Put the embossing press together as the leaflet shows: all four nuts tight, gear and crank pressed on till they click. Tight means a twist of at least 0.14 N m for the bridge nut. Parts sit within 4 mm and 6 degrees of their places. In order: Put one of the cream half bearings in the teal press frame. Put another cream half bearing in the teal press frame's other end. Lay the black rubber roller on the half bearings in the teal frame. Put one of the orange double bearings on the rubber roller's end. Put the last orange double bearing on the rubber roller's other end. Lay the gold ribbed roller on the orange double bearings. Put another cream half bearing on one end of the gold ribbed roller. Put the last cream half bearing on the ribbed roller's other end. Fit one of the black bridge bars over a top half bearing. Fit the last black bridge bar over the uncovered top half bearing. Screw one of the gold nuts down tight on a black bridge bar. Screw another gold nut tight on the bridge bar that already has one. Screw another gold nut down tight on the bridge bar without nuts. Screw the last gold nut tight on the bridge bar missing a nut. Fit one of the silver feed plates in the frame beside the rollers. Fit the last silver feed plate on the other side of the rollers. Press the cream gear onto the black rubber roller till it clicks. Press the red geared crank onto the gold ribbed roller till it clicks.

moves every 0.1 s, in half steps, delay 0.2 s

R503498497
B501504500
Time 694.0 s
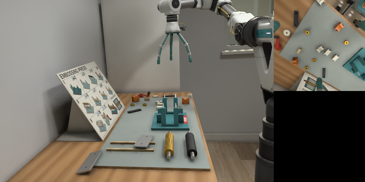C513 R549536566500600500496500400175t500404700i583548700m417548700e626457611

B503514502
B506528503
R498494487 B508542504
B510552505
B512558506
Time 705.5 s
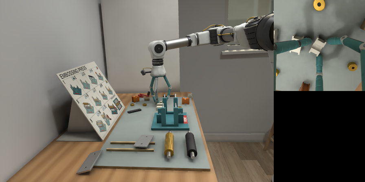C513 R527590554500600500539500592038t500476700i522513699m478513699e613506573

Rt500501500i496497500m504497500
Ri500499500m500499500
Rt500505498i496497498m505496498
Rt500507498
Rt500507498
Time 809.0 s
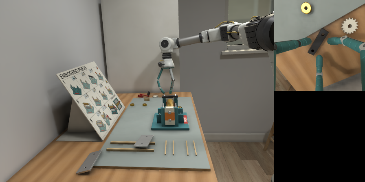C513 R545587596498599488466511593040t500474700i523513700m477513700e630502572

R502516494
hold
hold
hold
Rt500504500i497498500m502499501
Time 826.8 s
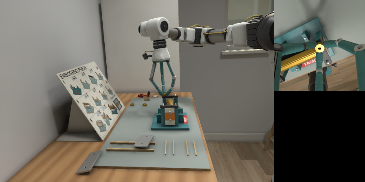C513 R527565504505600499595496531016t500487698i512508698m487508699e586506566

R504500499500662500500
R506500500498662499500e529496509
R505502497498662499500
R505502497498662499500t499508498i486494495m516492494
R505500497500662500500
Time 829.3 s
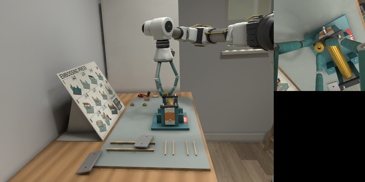C513 R528565504500600500546500411030t500479700i518511699m482511699e588505567

R503498497502338501500e504500501
R503496497502338501500
R501498496500338500500
R503498499500338500500
R503498499500338500500e508498502
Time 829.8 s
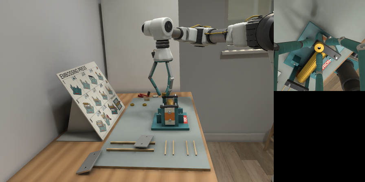C513 R528565504500600500600500502030t500479700i519511700m481511699e588506567

R503496499500340500500
R501496496500340500500
R501498496500338500500
R501498498500338500500
R503498499500338500500e511498506
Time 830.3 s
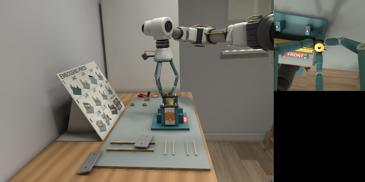C513 R528565504500600500543500590030t500479700i519511700m481511699e588506567

R503496499500338500500
R503498497500338500500
R503498497500338500500
R501498498500338500500
R501498498500338500500t500504500i497498500m502499501
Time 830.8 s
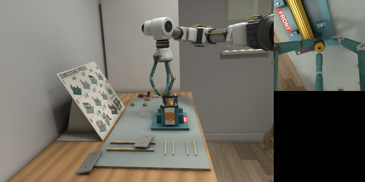C513 R528565504500600500438500578030t500479700i519511700m481511699e588506567

R501498498500338500500t500506500i495497500m504498501e506498502
R501498496500346500500t500506500i495497500m504498500
R503496497500388500500t500502499i497499499
R503496499500444500500t500506498i492496497m508495497
R503496499500524500500t500501500i499499500m502499500
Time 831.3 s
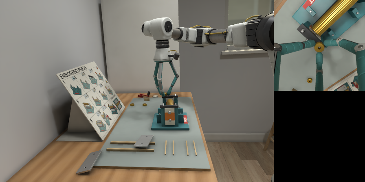C513 R527565504500600500402500480021t500484700i515508700m484509700e588506567

R501498498500588500500t500504499i495497499m504498499
R501498498500634500500t500509497i489494496m510494496
R501498498500652500500t500512495i483492493m514491494
R501498498500660500500t500510496i485495494m512491495e506496502
R503498499502662501500t500510497i484495495
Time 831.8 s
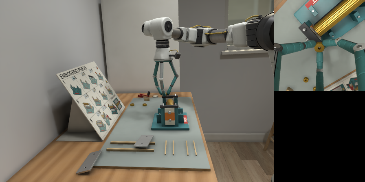C513 R528565504500600499400500492017t500486699i514506699m487509699e588506567

R503496499502664501500t500512496i481494493m515489493
R503496499500664500500t500513496i480493493m516488493
R503498499500664500500
R503498499499664502500e508498502
R504498499500662500500
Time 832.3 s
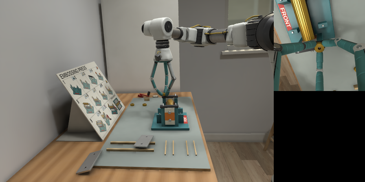C513 R527565504500600500448500586015t500487698i513506699m487508699e588506567

R504496499500662500500
R504498499500662500500i480494493
R505498497500664500500e506498502
R503498497500664500500
R503496497500664500500
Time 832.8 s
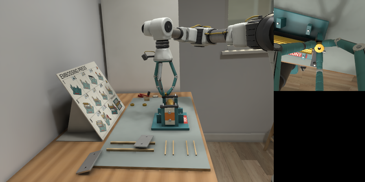C513 R527565504500600500554500584015t500486699i512505699m487508699e588506567

R503498497500664500500
R503498497500664500500i480495493m516488493
R504498495500662500500e504498501
R504498495500662500500
R502496494500662500500
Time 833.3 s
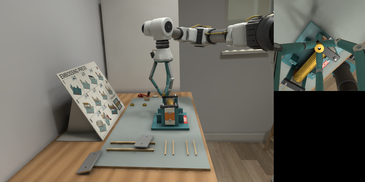C513 R527566504500600500599500488015t500487698i512506699m487508699e588506567

R501498496500664500500
R501498496500664500500e506496502
R501498496499664502500
R501498496499664502500
R499498496499654502500t500509497i486496495m513492495
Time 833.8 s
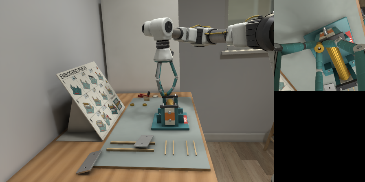C513 R528566504500600500532500405015t500487698i511507699m486507699e588506567

R499498497500610500500t500503499i495498499m504497499
R499496497500560500500t500499500i501500500m499500500
R501498498500522500500t500499500i501501500m499501500
R501498498t500499500i501502500m498501500
Rt500498500i501502500m498501500
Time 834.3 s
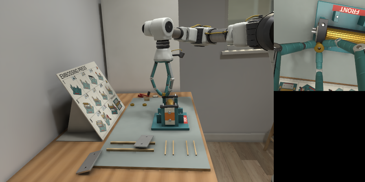C513 R528566504500600500446500416018t500485699i513506699m486508699e588506567

Rt500497500i502502500m497501500
Rt500497500
Ri502502500
R503498499500492500500t500498500i502501500m499501500
R503496499500450500500i502501500
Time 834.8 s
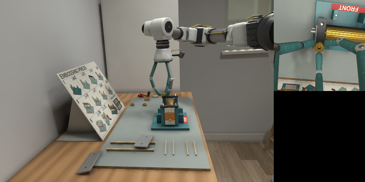C513 R527566504500600500444500417025t500481699i516509699m483509699e588506567

R503496499500402500500
R503496499500364500500e508494502
R503496499500348500500t500499500m500501500
R503496499500342500500
R503498499500338500500
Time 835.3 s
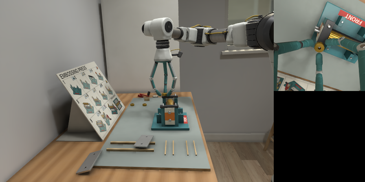C513 R528566504500600500482500402029t500479699i518510699m482510699e588506567

R501498498502338501500
R501498498501338503500
R501498496502338501500
R503498497500336500500
R503496497500336500500e506496502
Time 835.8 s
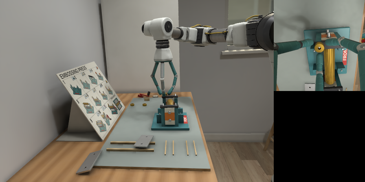C513 R527565504500600500579500439030t500479699i518510699m482511699e588506567

R503496497500338500500
R503496499500338500500
R503498499500338500500
R501498498500338500500
R501498498500336500500
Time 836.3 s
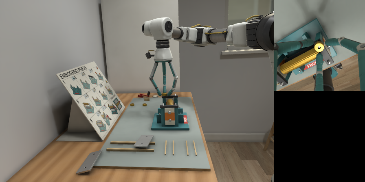C513 R528565504500600500590500544030t500479699i518510699m482511699e588506567

R501498496499336502500e508498502
R503498497499336502500
R503498497499338502500
R503496499502338501500
R501498498502338501500
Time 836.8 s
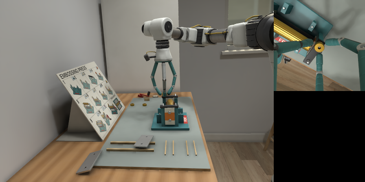C513 R528566504500600500499500600030t500479699i518510699m482511699e588506567

R501496498502338501500
R503498499500338500500e508496502
R503498499500338500500t500501500i498499500m502499500
R503498499500336500500t500503500i496498500m503498500
R501496496502344501500m503498500
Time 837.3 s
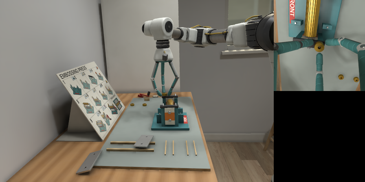C513 R528565504500600500410500543030t500479699i518510699m482511699e588506567

R501498496502386501500t500503500i496498500m503498500
R501496496502444501500t500503500m503498500
R503498499500522500500t500503501
R503498499500588500500t500502499i495497498m504498498
R503498499500634500500t500506498i489494496m509495497e506494502
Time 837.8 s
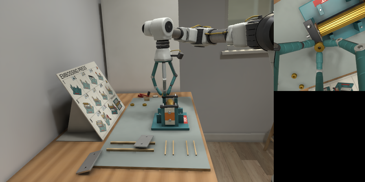C513 R527565504500600500410500456020t500483699i514508700m486508699e588506567

R503498499500654500500i489494496m509494497
R503496499500660500500t500506498i487494495m510493496
R503498499498662499500t500507497i485494494m512492495
R503498499498662499500t500509497i483494494m513491494
R503496499500664500500t500510497i481493493m515490494
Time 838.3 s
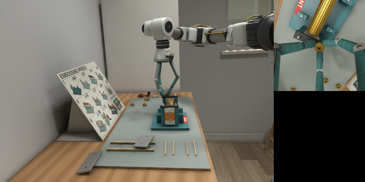C513 R527566504500600500406500533017t500485698i514505699m488508699e588506567

R503496499500664500500t500511496i480493492m516489493
R503496497500664500500e506494502
R503496497500664500500i480494493
R503496497500664500500
R503496497500662500500
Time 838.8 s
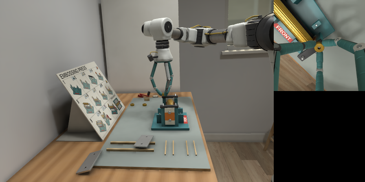C513 R527566504500600500489500599016t500486698i513505699m488508698e588506567

R503496499500662500500
R503496499500662500500
R503496497500664500500
R503496497500664500500e506496502
R503496497500664500500
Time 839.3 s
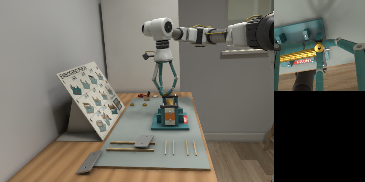C513 R527566504500600499584500554016t500486698i513505699m488508698e588506567

R503496497500664500500
R503498497500664500500t500510497i480495493m516489493
R501496498500664500500
R501496498500662500500e506496502
R501496498500662500500
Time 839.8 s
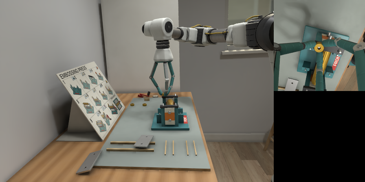C513 R528566504500600499585500447016t500485698i513505699m488507698e589506567

R501496498500664500500
R501498498500664500500
R501498498500656500500t500507498i486495495m513491495
R501496498500610500500t500502499i495498498m504497498
Rt500499500i500501500m499500500
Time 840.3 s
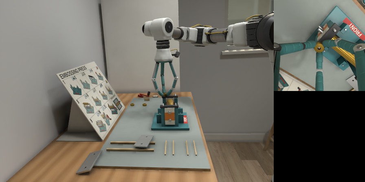C513 R528566504500600500490500401016t500486698i512506699m487507698e589506567

R503496499500522500500t500499500i501501500m499501500
Rt500498500i501501500m498501500
R503498499t500498500i501501500m498501500
Rt500498500i501501500
Rt500500499
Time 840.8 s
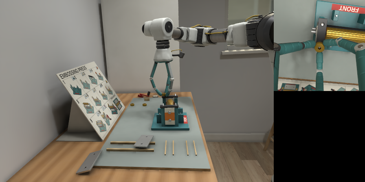C513 R528566504500600500445500416020t500484698i515507699m486509699e588506567

Rt500501500i501501500m498500500
R501498496500492500500t500498501i502502500m498501500
R501496496500450500500t500497502i502502500
R501496496500402500500t500497501i502502500m498501500e504496501
R501496496500364500500t500498501m499501501
R501496498502348501500
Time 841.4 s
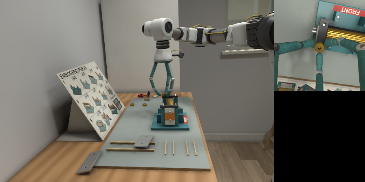C513 R528566504500600500456500410027t500480699i518510699m483510699e588506567

R503498499502342501500
R503498499502338501500
R503498497500338500500e506498502
R503496497500338500500
R501496498500338500500
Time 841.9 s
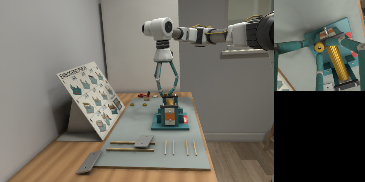C513 R527566504500600500556500417030t500479700i519510699m482511700e588506567

R501498498502338501500
R501498498502338501500
R503498497500338500500
R503498497500338500500e508496502
R503496499500338500500
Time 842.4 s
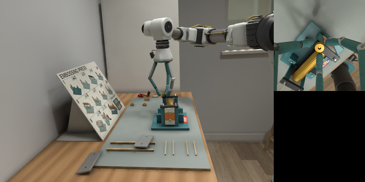C513 R527566504500600500599500513030t500479700i518510699m482511700e588506567

R503496499500338500500
R503498499500336500500
R501498498500336500500
R501498498500338500500
R503498499499338502500
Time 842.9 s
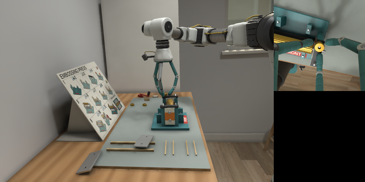C513 R528566504500600500532500595030t500479700i518510699m481511700e588506567

R503498497500338500500e509496505
R503498497500338500500
R501496496502338501500
R501496498500338500500
R503498499500338500500t500503500i498499500m503498500
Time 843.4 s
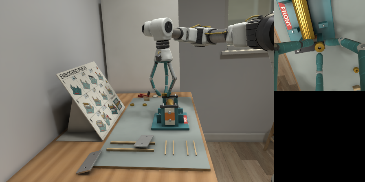C513 R528566504500600500429500570030t500479700i518510699m482511700e588506567

R503498499500338500500t500505500i496498500m505497500
R503498499500346500500t500505500
R501496498502386501500t500503500i496498500m503498500
R501498498502442501500t500504499i496498499m505497498
R501498496500522500500t500509497i490494497m511493496e506494502
